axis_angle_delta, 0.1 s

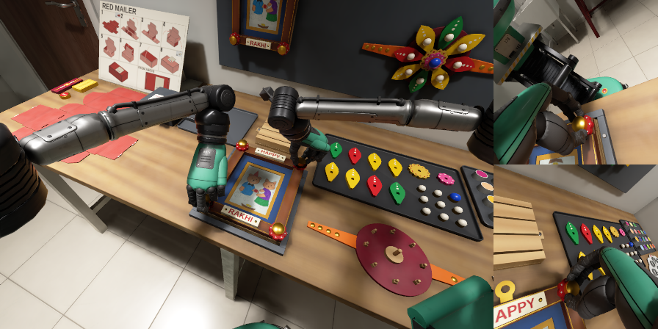R 476 -325 59, 1 -1 -100, 7 -100 1, 17, tips 15 29 124, 25 61 125, 7 62 125, -10 43 56, -22 42 50. L 430 -45 58, -1 -1 -100, 89 -45 0, 17, tips 15 -29 124, 24 -61 125, 6 -61 125, -10 -43 56, -22 -42 51. Base. Head -19 39. Camera 146 -28 472, 63 -26 -73, -33 -94 5

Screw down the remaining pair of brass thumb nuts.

right position: 0.0 0.0 0.1; rotation: 0.06 0.72 0.69 0.2; gripper: 0.2; thumb: 0.2 2.0 -0.7; index: -0.3 -1.1 -0.4; middle: -0.1 -0.8 -0.4; ring: 0.0 -0.1 0.1; little: 0.0 0.0 0.0
left position: 0.0 0.1 0.1; rotation: 0.52 -0.69 0.50 0.4; gripper: 0.2; thumb: 0.2 -2.5 -0.9; index: -0.2 1.3 -0.5; middle: 0.0 1.1 -0.5; ring: 0.0 0.0 0.0; little: 0.1 0.1 0.0
base: 0.0 0.0 0.0
